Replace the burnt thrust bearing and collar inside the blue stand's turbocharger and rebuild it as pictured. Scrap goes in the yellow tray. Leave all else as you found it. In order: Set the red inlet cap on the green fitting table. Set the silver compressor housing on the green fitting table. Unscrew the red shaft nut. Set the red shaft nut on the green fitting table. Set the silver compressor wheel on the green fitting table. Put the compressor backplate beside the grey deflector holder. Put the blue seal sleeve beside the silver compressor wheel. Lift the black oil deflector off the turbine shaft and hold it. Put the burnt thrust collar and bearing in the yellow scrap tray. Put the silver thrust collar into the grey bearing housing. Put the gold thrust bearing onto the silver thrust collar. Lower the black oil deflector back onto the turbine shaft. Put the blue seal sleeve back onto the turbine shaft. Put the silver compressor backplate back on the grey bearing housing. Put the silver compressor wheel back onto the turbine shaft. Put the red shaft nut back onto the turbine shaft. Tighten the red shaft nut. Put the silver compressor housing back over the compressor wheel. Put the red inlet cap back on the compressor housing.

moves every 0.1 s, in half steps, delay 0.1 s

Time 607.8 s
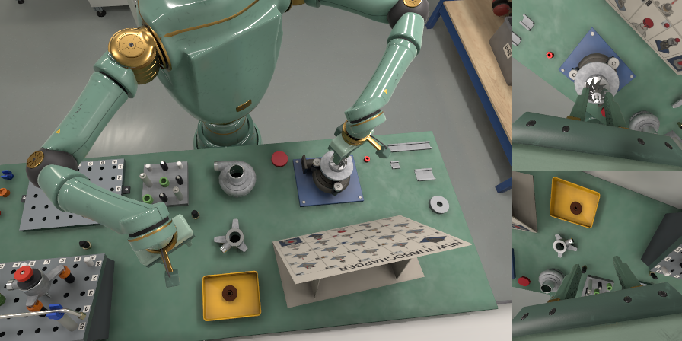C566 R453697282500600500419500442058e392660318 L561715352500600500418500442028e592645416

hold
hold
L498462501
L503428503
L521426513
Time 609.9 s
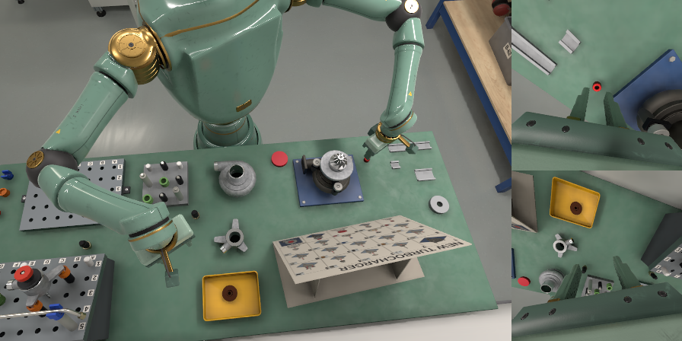C566 R453696282500600500419500442058e392660318 L596745371500600500418500442028e601663438

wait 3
L500498500
hold
L500498500
hold
hold
L498514501
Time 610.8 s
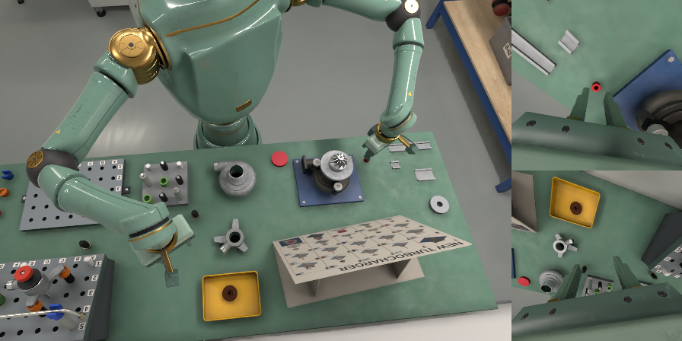C566 R453697282500600500419500442058e392660318 L596745370500600500418500442028e601663438

L499532503
L501542502e495516493
L501540502
L501530502
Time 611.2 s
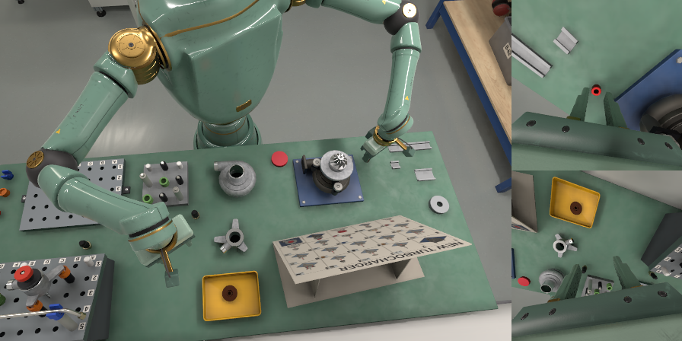C566 R453697282500600500419500442058e392660318 L596751370500600500418500442028e600666436

L499520503
L500510500
hold
hold
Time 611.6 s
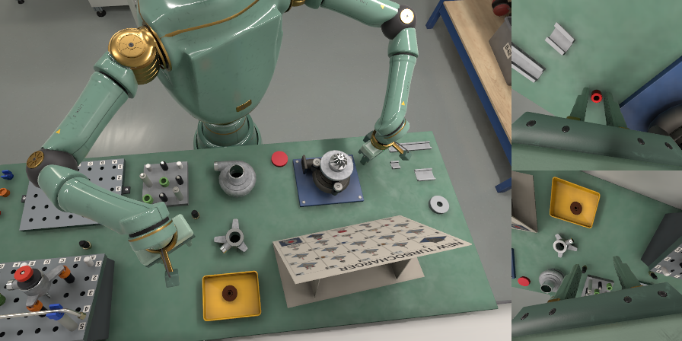C566 R453696282500600500419500442058e392660318 L596756371500600500418500442028e600669435

L499498503500500500480
hold
hold
L500500500
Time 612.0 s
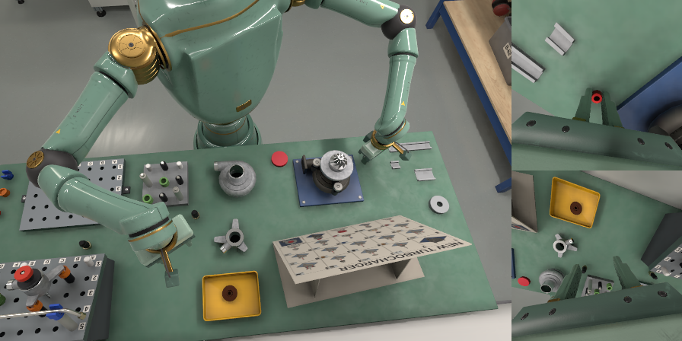C566 R453696282500600500419500442058e392660318 L596756371500600500418500442018e600668436

hold
hold
L500474500
L500446500
L498416501
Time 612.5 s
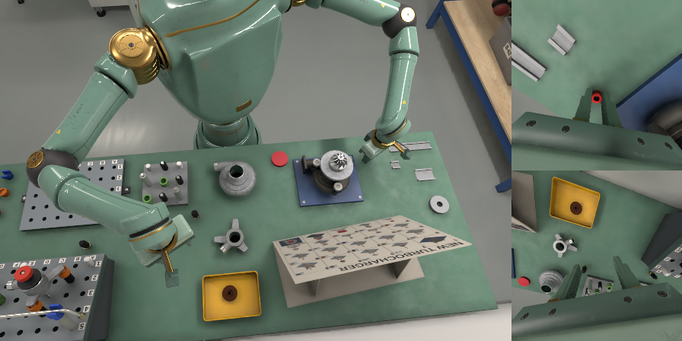C566 R453697282500600500419500442058e392660318 L596752370500600500418500442018e600668436

L496398500
L492388497
L485386491
L475388487
